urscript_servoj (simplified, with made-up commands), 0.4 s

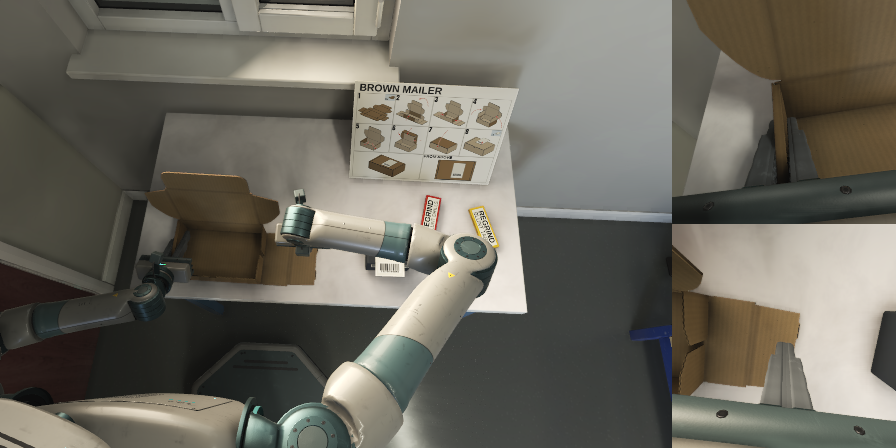R joints 64 42 -92 119 57 -82 82, 492 -179 879, 10 0 -99, -2 -100 0, 0. L joints 24 41 -78 120 -23 -75 84, 526 181 822, 81 0 -58, -2 -100 -3, 10. Torso joints 829. Base. Camera 177 -262 1969, 33 1 -94, 4 -100 0
right: servoj([1.1135, 0.7288, -1.6060, 2.0849, 1.0013, -1.4309, 1.4239])
right: rq_move(255)
left: servoj([0.4180, 0.7228, -1.3555, 2.0897, -0.3993, -1.3097, 1.4663])
left: rq_move(235)
set_torso([0.829])
set_base([0.000, 0.000, 0.0000])

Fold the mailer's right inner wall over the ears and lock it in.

right: servoj([1.0850, 0.7801, -1.6271, 1.9615, 1.0853, -1.3438, 1.2676])
left: servoj([0.3922, 0.7030, -1.3638, 2.0409, -0.5072, -1.3072, 1.5015])
left: rq_move(237)
set_base([0.000, 0.000, -0.0001])
